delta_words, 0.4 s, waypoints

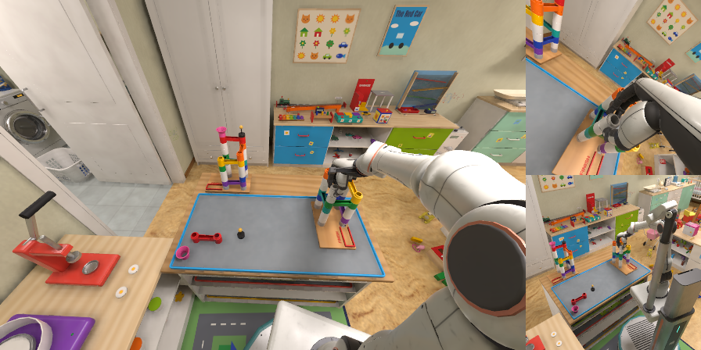R 307 563 528, 1 100 -1, 3 1 100, 29, tips 21 40 176, 34 91 178, 9 90 177, -14 61 80, -31 60 72. Base. Camera 1633, 0 68 74, 100 0 0

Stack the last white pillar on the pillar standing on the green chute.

R down 3 close 15t500503500i500498499m500498499r500500500l501499500 B500500500
